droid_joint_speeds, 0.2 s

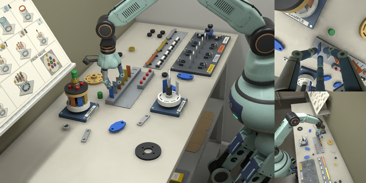R joints 9 37 82 1 53 111, 557 -93 84, 0 0 -100, -51 -86 0, 18, tips 0 -17 147, 15 9 146, -15 9 147. Torso joints 279. Base. Camera 636 1422 977, -10 -84 -52, -99 15 -4

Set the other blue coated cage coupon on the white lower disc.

[0.00, 0.02, 0.00, 0.00, -0.02, 0.00, 0.93, 0.000, 0.005, 0.000, -0.007, -0.001, 0.000, 0.000, 0.000, 0.000, 0.000, 0.000, 0.000, 0.00]
